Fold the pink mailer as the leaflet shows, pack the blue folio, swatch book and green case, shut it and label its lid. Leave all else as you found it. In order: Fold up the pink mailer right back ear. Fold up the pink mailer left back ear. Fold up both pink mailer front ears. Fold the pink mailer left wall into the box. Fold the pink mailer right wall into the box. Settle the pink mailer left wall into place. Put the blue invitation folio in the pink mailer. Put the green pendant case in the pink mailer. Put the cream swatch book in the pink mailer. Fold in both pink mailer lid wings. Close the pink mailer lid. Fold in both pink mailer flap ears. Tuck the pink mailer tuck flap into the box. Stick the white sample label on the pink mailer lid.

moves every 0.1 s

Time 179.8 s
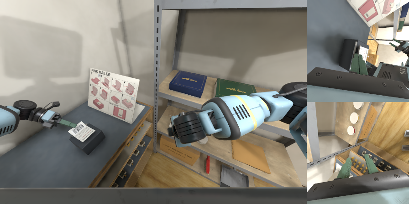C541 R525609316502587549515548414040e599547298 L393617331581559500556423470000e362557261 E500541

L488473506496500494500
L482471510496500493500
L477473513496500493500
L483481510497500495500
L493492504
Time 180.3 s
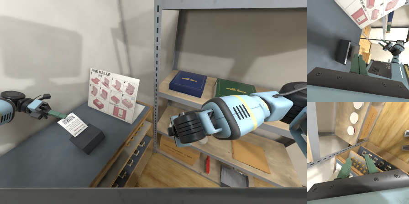C541 R525609316502587549515548414040e599547298 L384604336587550497548416475000e367558270 E500541

hold
L500500500
hold
L500500500500501500500
L503493498506509507500
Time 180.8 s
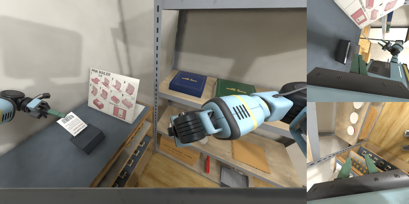C541 R525609316502587549515548414040e599547298 L383603336587549496547415475000e368558271 E500541

L507483496515520518500
L509476494520529524500
L510476494520533523500
L513478494518535520500
L517481494517537518500
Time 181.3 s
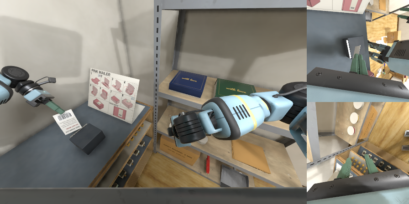C541 R525609316502587549515548414040e599547298 L388592333556581480546450427000e365546268 E500541

L520486494516538516500e502484502
L523491494514539514500e504486505
L526494493513540513500
L527497494512541512500
L527496495512541511500
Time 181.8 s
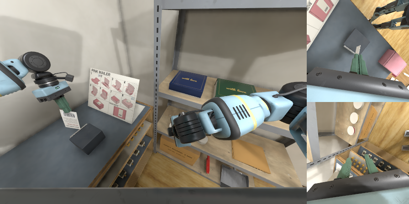C541 R525609316502587549515548414040e599547298 L401588330515597479489480403000e367540270 E500541

L527496495511541510500
L519497497507529507500
L508499499503512503500
hold
L499501500
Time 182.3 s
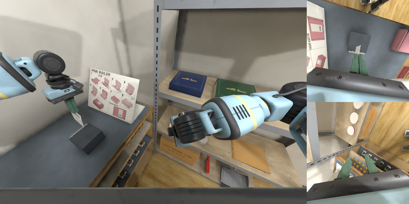C541 R525609316502587549515548414040e599547298 L409586328497599488451488414000e368538272 E500541

hold
hold
hold
B500500504
B499499511
